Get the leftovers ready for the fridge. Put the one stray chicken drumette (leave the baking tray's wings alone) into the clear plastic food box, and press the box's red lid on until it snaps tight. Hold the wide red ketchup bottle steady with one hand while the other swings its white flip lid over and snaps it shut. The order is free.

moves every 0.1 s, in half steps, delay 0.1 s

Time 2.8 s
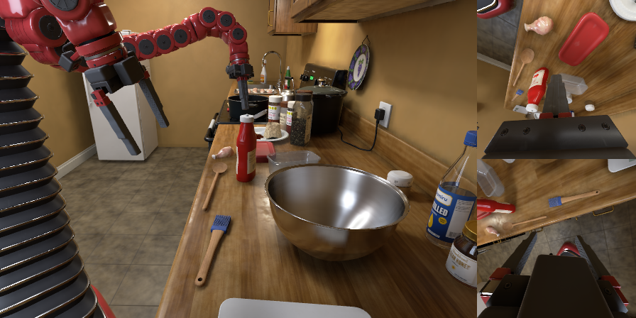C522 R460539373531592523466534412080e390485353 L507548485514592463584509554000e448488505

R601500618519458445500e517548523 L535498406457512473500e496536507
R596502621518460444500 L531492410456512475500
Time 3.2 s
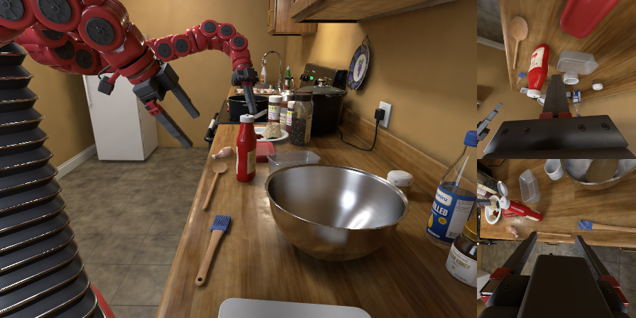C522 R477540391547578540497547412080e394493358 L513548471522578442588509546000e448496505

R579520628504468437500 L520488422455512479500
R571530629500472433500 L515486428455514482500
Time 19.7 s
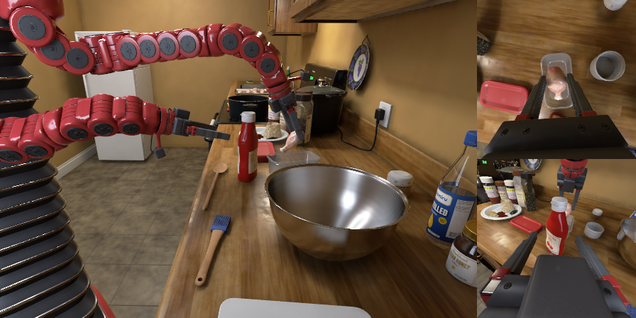C522 R488554436585530543545500411080e381547406 L545563452542590510523500403042e467495454

hold
hold
hold
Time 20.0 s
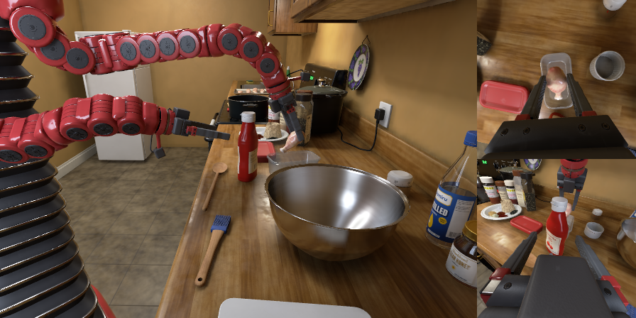C522 R488554436585529543545500411080e381547406 L545563452542590510523500403042e467495454

hold
L493496502
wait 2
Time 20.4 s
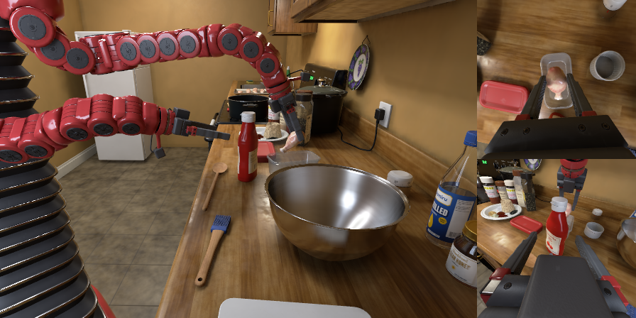C522 R488554436585529543545500411080e381547406 L545563452542590510523500403042e467495454

hold
hold
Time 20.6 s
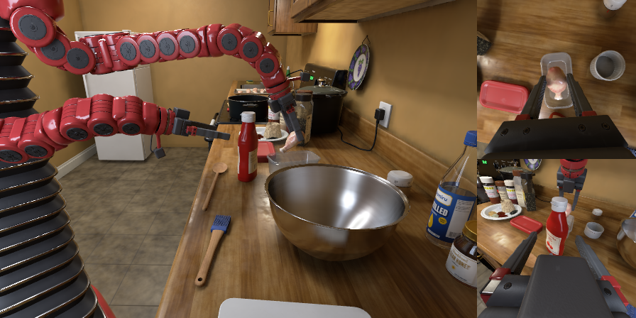C522 R488554436585529543545500411080e381547406 L545563452542590510523500403042e467495454

L494516500
L494536500
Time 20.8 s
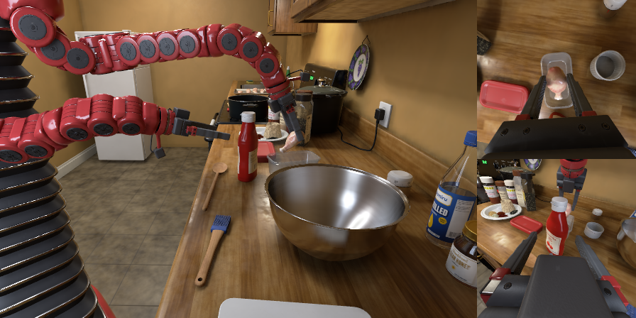C522 R488554436585530543545500411080e381547406 L545563452542590510523500403042e467495454

L494556500
L497566500
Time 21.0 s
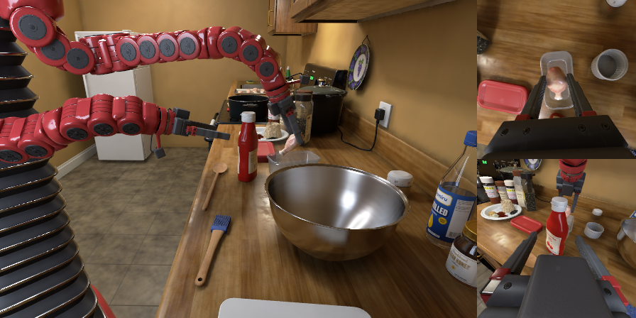C522 R488554436585529543545500411080e381547406 L545566452541590510523501403042e467496454

L497570500503500500500
L496572499
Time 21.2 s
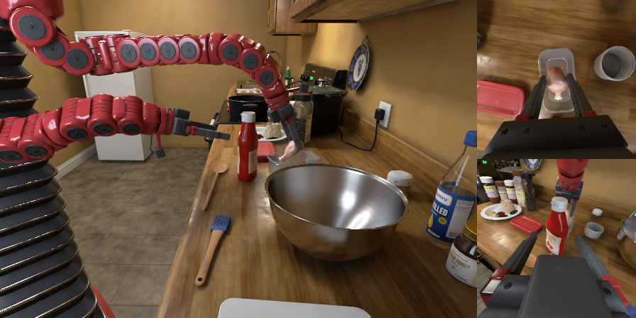C522 R488554436585530543545500411080e381547406 L545572453541591510523500403042e467499454

L496562499
L496552502501498498510
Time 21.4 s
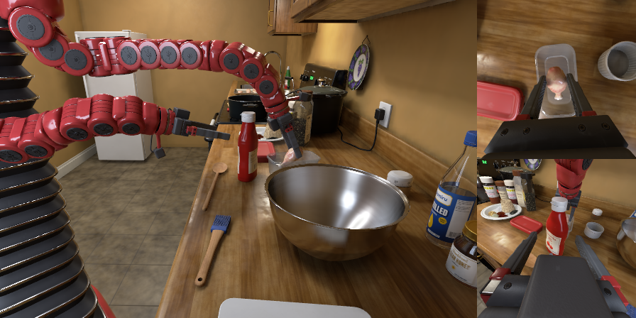C522 R488554436585530543545500411080e381547406 L545578452541591511523501403042e468502453

L494534500500498500504
hold
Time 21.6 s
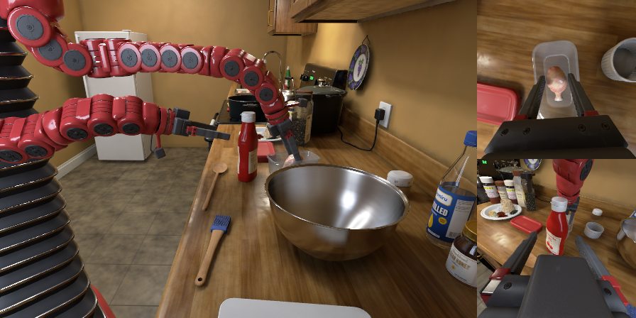C522 R488554436585530543545500411080e381547406 L545582452541590512524502403051e468505452

L493510502
L496504502500500500500
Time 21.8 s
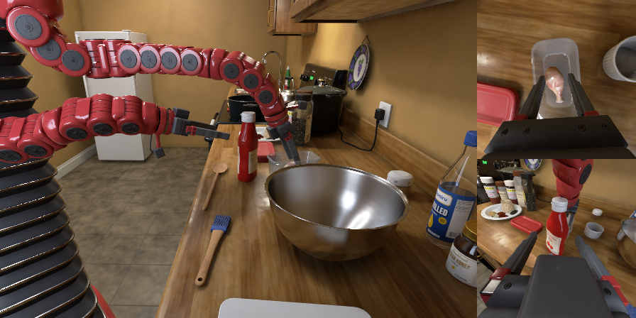C522 R488554436585529543545500411080e381547406 L544583453541590512524502403046e468507452

hold
hold
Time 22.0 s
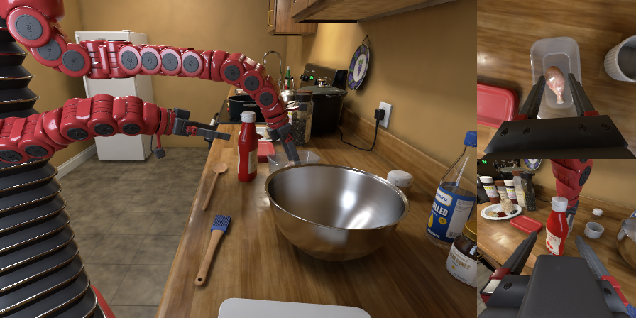C522 R488554436585530543545500411080e381547406 L545584453541591512524502403046e468508452

hold
hold
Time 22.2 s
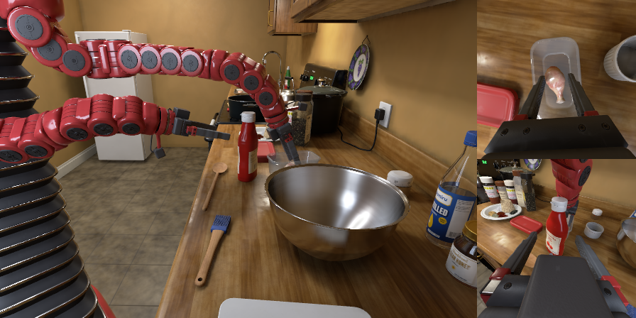C522 R488554436585529543545500411080e381547406 L545584452541590512524502403046e468507452

hold
hold
L496472499
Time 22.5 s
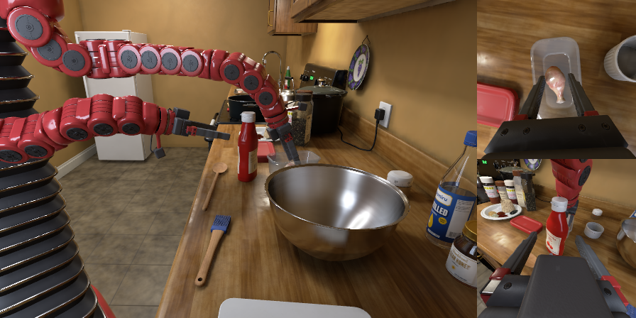C522 R488554436585530543545500411080e381547406 L545584453541590512524502403046e468507452

L497446500e500476506
L498426509497494500500
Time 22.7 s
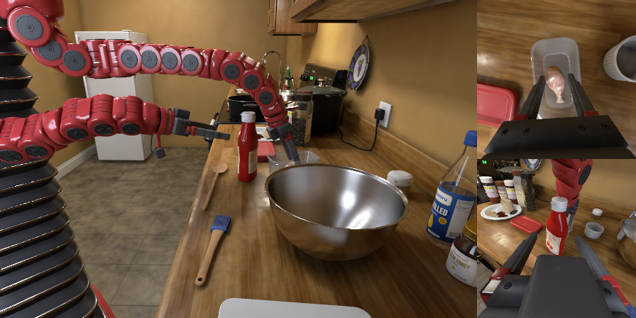C522 R488554436585530543545500411080e381547406 L545582452541590512524502403046e468507452

L497424519494486500500
L496442531490474499500
